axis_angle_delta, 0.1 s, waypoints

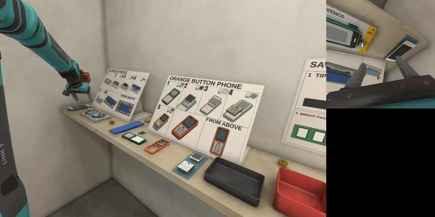R 682 359 83, 52 19 -83, -34 94 0, 77. Camera -39 -373 319, 92 28 -28, 30 -95 5

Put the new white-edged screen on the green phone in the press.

position: 1.6 5.8 -0.4; rotation: 0.00 -0.02 -1.00 23.7
